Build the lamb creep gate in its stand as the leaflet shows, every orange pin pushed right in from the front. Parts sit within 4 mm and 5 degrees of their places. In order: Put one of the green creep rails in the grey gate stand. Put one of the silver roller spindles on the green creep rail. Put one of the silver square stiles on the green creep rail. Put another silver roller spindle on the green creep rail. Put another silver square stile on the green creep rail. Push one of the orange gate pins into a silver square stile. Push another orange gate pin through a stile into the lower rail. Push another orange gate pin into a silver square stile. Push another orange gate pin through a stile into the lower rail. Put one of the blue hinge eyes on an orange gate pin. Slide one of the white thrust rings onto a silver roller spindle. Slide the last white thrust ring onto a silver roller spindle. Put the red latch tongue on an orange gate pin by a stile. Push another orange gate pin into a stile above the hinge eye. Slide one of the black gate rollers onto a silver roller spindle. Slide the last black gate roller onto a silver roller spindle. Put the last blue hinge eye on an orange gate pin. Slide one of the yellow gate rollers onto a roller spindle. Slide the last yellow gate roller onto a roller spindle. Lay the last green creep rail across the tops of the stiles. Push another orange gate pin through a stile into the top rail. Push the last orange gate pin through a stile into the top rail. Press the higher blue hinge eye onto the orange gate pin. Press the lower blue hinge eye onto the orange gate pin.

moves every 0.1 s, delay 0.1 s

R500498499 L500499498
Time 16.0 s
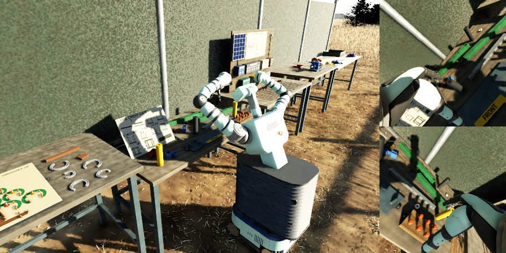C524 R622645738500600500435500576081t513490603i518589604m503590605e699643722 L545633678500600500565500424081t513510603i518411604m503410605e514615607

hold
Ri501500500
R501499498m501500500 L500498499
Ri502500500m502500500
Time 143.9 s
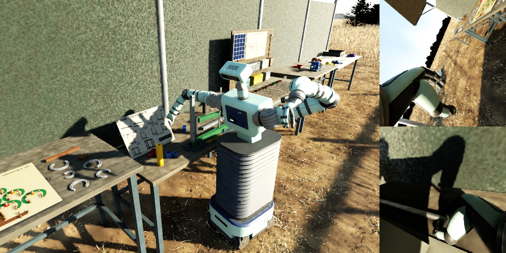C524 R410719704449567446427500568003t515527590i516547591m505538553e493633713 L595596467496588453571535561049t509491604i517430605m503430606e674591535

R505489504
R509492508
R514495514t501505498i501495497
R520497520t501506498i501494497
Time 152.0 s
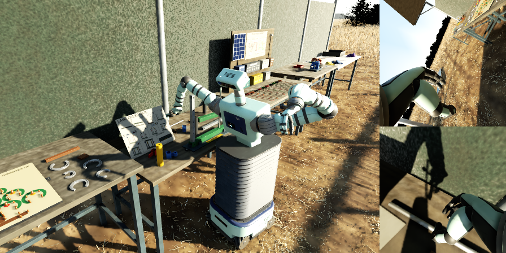C524 R437706726472590468424500565014t514521591i514558591m505537562e491604699 L595603466496588453571535561049t509491604i517430605m503430606e672604531

R497499495500500500500
hold
hold
R500511501
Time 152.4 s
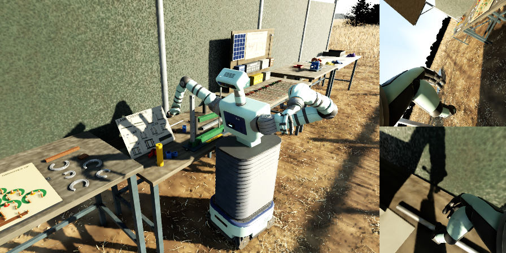C524 R435706724472591468424500565014t514521591i514558591m505537562e491604699 L595603467496588453571535561049t509491604i517430605m503430606e673604531

R499523500
R499525500
R499521500
R500515499
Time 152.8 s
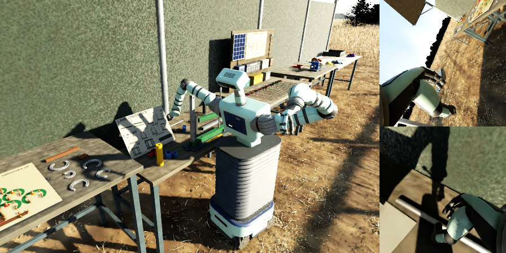C524 R434716724472591468424500565014t514521591i514558591m505537562e493613706 L595603467496588453571535561049t509491604i517430605m503430606e672604531

R501509500
R501503500
hold
hold
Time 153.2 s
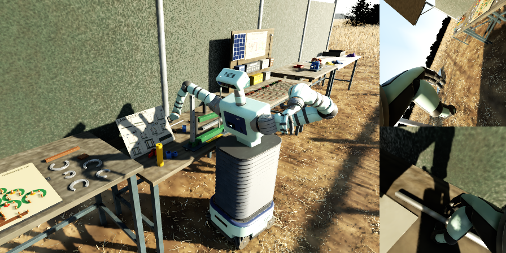C524 R434719723472591468424500565013t514521591i514558591m505537561e494616709 L595603466496588453571535561049t509491604i517430605m503430606e672604531

hold
Rt500503500i500496500
Rt500504500i500495500
Rt500504500
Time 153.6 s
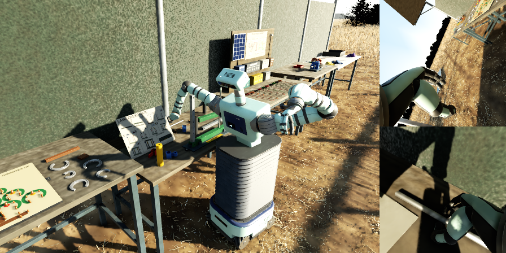C524 R434719723472591468424500565011t514522591i514556592m505537561e494616709 L595603466496588453571535561049t509491604i517430605m503430606e672604531

Rt500503500i501495500
Ri501495500
Rt500502500i501495500
Rt500502500i500495500
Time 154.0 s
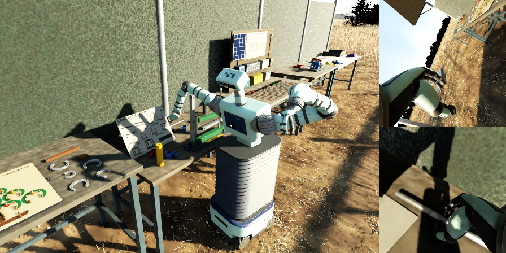C524 R434719723472591468424500565005t515526591i515550592m505537561e494616709 L595603466496588453571535561049t509491604i517430605m503430606e672604531

Rt500499500i500495500
Rt500501499i500498499
Rt500505497i501495496m500500499
Rt501510495i502492494m500500497
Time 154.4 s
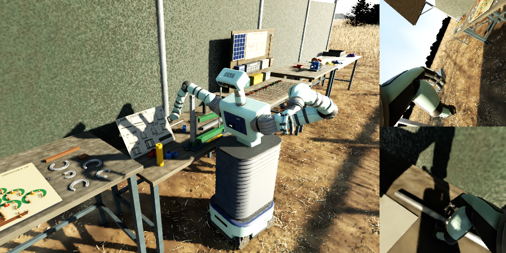C524 R434719723472591468424500565003t515526590i515547592m505537561e494616709 L595603467496588453571535561049t509491604i517430605m503430606e672604531

Ri502492495
Rt501511496i502491496m500500497
Rt501510496
R501499500t500509497m500500497
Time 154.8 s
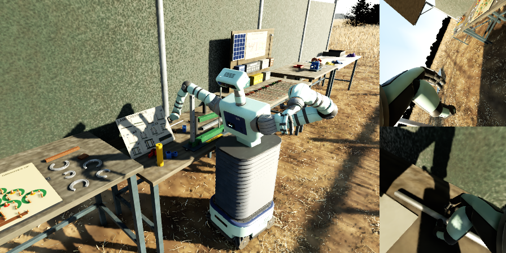C524 R434720723472591468425500566002t516528590i521547592m505537558e494616709 L595603467496588453571535561049t509491604i517430605m503430606e672604531

Rt500510496i496490493
Rm500500498
Rm500500498
Rm500500498
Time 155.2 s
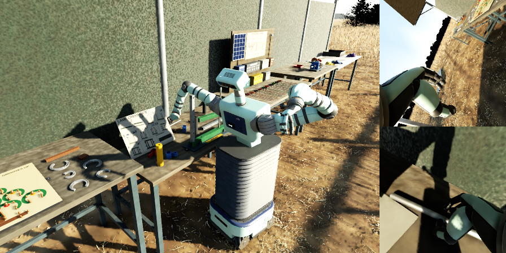C524 R434719723472591468424500565001t514528590i516546591m506537555e494616709 L595603466496588453571535561049t509491604i517430605m503430606e672604531

hold
R501497501499500501500
R499491498497500502500
R496480494494500505500t503508497i502492495m500501499
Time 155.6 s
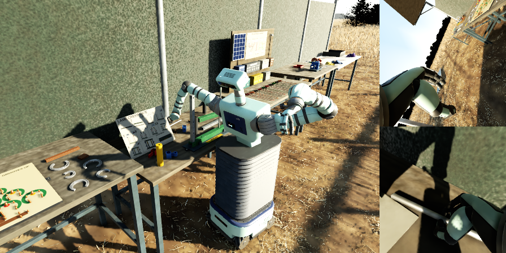C524 R434719723471590467424500565001t514528590i516546591m506537553e493615708 L595603467496588453571535561049t509491604i517430605m503430606e672604531

R493467490491500508500i502491495
R491458488488501510500t502506498i501493496
R492456489487500511500t502507497i500492495
R494457492487500511500t501509496i499491494
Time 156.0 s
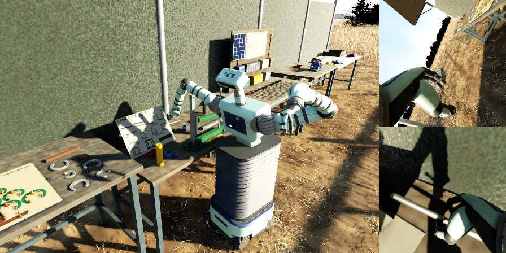C524 R430704718460580455425500566002t515528590i517547592m506538552e492606701 L595603467496588453571535561049t509491604i517430605m503430606e672604531

R496459494486500511500t502510495i500490493
R497460496486500511500
R499461498487500511500t503511495i502489493
R500462499487500511500
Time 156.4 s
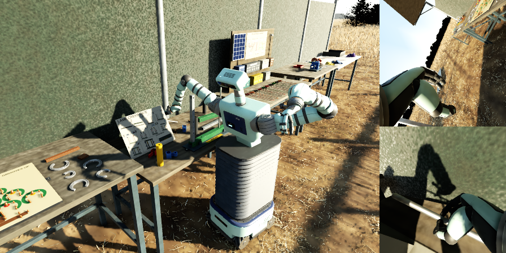C524 R427686716448561440424500566002t515528590i517546592m506538552e494599698 L595603467496588453571535561049t509491604i517430605m503430606e673604531

R500464499487500511500
R501465500487500511500
R502467501487500511500
R502469502487500511500
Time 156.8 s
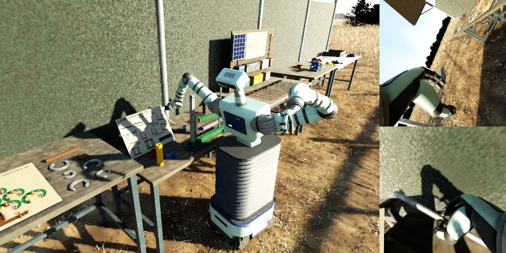C524 R427670715440539430424500565002t515528590i516546592m506538552e497596698 L595603467496588453571535561049t509491604i517430605m503430606e673604531

R503471503487500511500
R505473504487500512500
R506475506487500512500
R507477509487500511500
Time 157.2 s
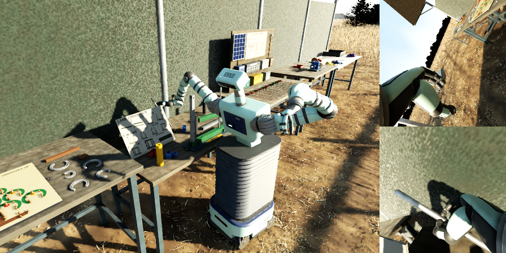C524 R428657716435514425424500565002t515528590i516546592m506538552e500595701 L595603467496588453571535561049t509491604i517430605m503430606e672604531

R510480511487501511500
R513483513487500511500
R515485516487500511500
R517487520487500511500
